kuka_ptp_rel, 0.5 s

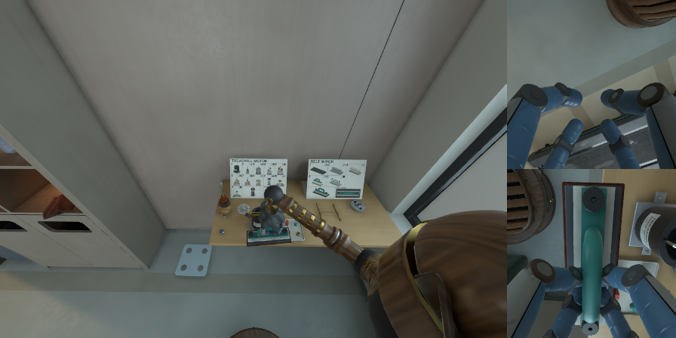R joints 70 38 -95 116 40 -107 98, 542 -243 1001, 0 0 -100, 52 -85 0, 4, tips 0 -15 175, 11 1 176, 0 9 175, -8 -3 175. L joints 38 75 99 140 -74 -96 -88, -8 595 1173, 0 -1 -100, 0 -100 1, 40, tips 0 30 179, 30 0 179, 0 -29 179, -30 0 179. Torso joints 569. Base. Head -17 40. Camera 117 -21 1823, 73 -23 -65, -30 -95 0

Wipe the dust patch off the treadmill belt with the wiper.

R: PTP_REL {A1 -0.19, A2 0.09, A3 0.31, A4 -0.68, A5 0.23, A6 0.32, A7 -0.40}
R: GRIP(0.0)
L: PTP_REL {A1 -0.71, A2 0.07, A3 0.02, A4 0.58, A5 0.02, A6 0.07, A7 0.15}
L: GRIP(40.0)
SET_base({forward -66.7, left 63.2, turn_left 8.99})
